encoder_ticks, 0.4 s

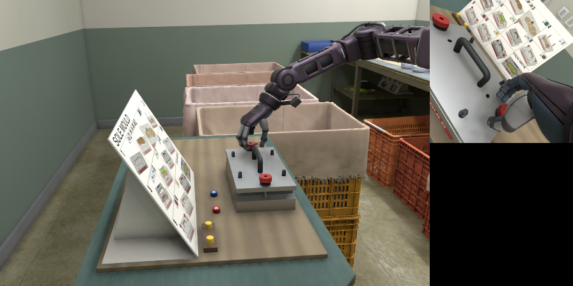R joints 93 69 -115 95 99 -32 -16, 511 -296 97, 0 -1 -100, 82 57 0, 35, tips 12 15 104, 20 63 105, 5 63 105, -8 34 55, -18 33 50. Torso joints 665. Base. Camera 367 758 483, 22 -91 -34, -97 -23 -2
3112,2828,741,3126,3172,1682,1871,35,12,15,104,20,63,105,5,63,105,-8,34,55,-18,33,50,665,0,0,2048

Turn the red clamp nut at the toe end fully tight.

3104,2814,751,3060,3256,1667,1777,34,13,16,104,20,64,105,5,62,105,-8,34,55,-18,33,49,664,0,0,2049
